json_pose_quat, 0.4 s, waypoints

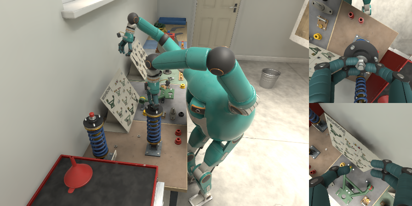R 381 -515 408, 36 6 -93, 17 -98 0, 42, tips 0 -30 129, 12 29 130, -12 29 130. L 403 -14 323, 0 0 -100, 18 98 0, 9, tips 0 16 128, 12 -12 130, -12 -7 128. Base. Camera 741 686 895, -36 -73 -58, -90 44 0
{"right": {"position": [0.381, -0.515, 0.408], "rotation": [0.017, -0.978, -0.086, -0.188], "gripper": 0.042, "thumb": [0.000, -0.030, 0.129], "index": [0.012, 0.029, 0.130], "middle": [-0.012, 0.029, 0.130]}, "left": {"position": [0.403, -0.014, 0.323], "rotation": [0.002, -0.090, -0.996, 0.002], "gripper": 0.009, "thumb": [0.000, 0.016, 0.128], "index": [0.012, -0.012, 0.130], "middle": [-0.012, -0.007, 0.128]}, "base": [0.000, 0.000, 0.000]}

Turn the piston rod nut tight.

{"right": {"rotation": [0.017, -0.978, -0.086, -0.187], "gripper": 0.043, "thumb": [0.000, -0.031, 0.129], "index": [0.012, 0.030, 0.130], "middle": [-0.012, 0.030, 0.130]}, "left": {"rotation": [0.000, -0.529, -0.849, 0.000], "gripper": 0.000, "thumb": [0.000, -0.001, 0.119], "index": [0.012, 0.005, 0.121], "middle": [-0.012, 0.003, 0.123]}}
